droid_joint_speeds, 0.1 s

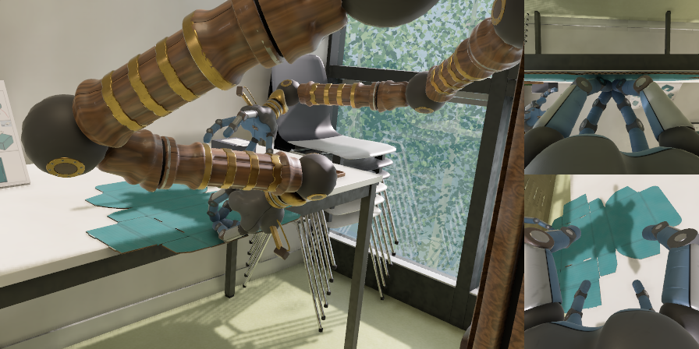R joints 49 67 -83 66 121 -75 73, 792 -209 849, 0 83 -56, 40 -51 -76, 144, tips 0 -82 179, 82 0 179, 0 81 179, -82 0 179. L joints 33 64 -129 132 -10 -104 63, 547 39 769, 85 0 -53, -38 71 -60, 6, tips 0 13 177, 11 0 176, 0 -12 176, -11 1 176. Torso joints 247. Base. Camera -200 715 1128, 66 -71 -24, -72 -69 6

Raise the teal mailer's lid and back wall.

[-0.17, -0.08, 0.12, -0.40, 0.23, -0.08, 0.27, 0.26, 0.000, 0.000, 0.000, 0.000, 0.000, 0.000, 0.000, 0.000, 0.000, 0.000, 0.000, 0.000, -0.01, -0.03, -0.02, -0.05, -0.02, 0.02, 0.01, 0.97, 0.000, 0.000, 0.000, 0.000, 0.000, 0.000, 0.000, 0.000, 0.000, 0.000, 0.000, 0.000, 0.000, 0.000, 0.000, 0.00]
